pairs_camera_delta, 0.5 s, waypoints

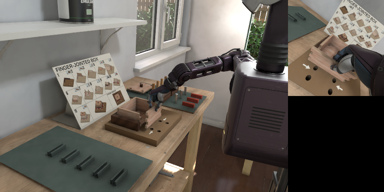R 46 55 1056, -13 97 21, -89 -20 40, 4, tips 13 30 104, 20 47 105, 6 47 106, -8 35 48, -18 34 44. Base. Camera 549, 5 -93 -37

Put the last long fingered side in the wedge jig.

position x=-2 y=+5 z=+3 rotation rx=+0.2 ry=+0.0 rz=-0.1 grip=-4 thumb thumb_x=+2 thumb_y=+16 thumb_z=-6 index index_x=-2 index_y=-6 index_z=-2 middle middle_x=-1 middle_y=-9 middle_z=-4 ring ring_x=+0 ring_y=+0 ring_z=+0 little little_x=+0 little_y=+0 little_z=+0 | base forward=+0 left=+0 turn_left=+0.0
